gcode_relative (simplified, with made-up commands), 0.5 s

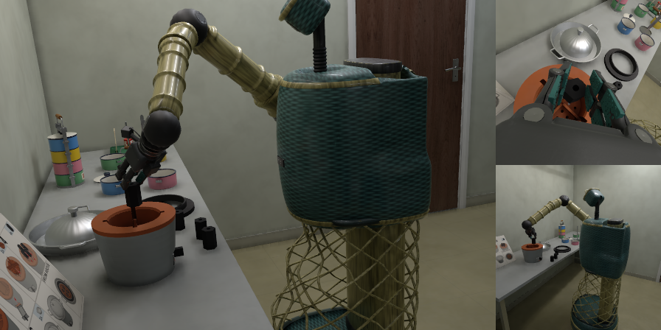R 681 181 266, 38 -67 -64, -87 -49 0, 35. Base. Camera 686 1503 639, -23 -93 -27, -96 26 -8

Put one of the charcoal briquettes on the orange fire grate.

G91 G1 X30.9 Y-9.2 Z-24.3 A0.6 B-0.1 C-0.1 S1.1
